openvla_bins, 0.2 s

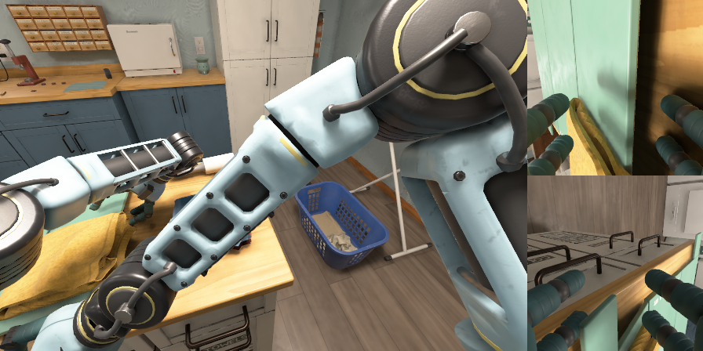R -283 250 268, -74 64 21, -61 -51 -61, 44, tips 18 -30 131, 19 30 131, -19 30 131, -19 -30 131. L -351 79 502, -78 61 16, 56 55 62, 68, tips 18 42 131, 19 -42 131, -19 -42 131, -19 42 131. Base. Camera 1253, 0 -80 -60

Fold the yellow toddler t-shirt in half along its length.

127 125 126 128 128 128 101 128 128 128 128 128 128 128 128 128 128 128 128 128 129 127 128 128 128 156 128 128 128 128 128 128 128 128 128 128 128 128 128 128 128
